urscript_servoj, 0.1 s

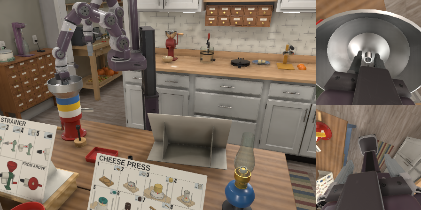R joints -34 -1 10 133 0 38 34, 281 -36 1222, 0 0 -100, 0 -100 0, 94. L joints 27 25 31 94 -2 31 0, 411 374 1085, -2 0 -100, 43 -90 -1, 38. Torso joints 903. Base. Camera 110 1822 1588, -16 -90 -40, -98 18 -1
servoj([-0.5910, -0.0243, 0.1742, 2.3175, 0.0062, 0.6633, 0.5861]) # right
rq_move(0) # right
servoj([0.4664, 0.4383, 0.5354, 1.6371, -0.0279, 0.5399, -0.0023]) # left
rq_move(152) # left
set_torso([0.903])
set_base([0.000, 0.000, 0.0000])

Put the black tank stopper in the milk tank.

servoj([-0.5909, -0.0258, 0.1743, 2.3189, 0.0063, 0.6629, 0.5860]) # right
servoj([0.4664, 0.3985, 0.5161, 1.6528, -0.0260, 0.5828, -0.0040]) # left
set_base([0.000, 0.000, 0.0001])
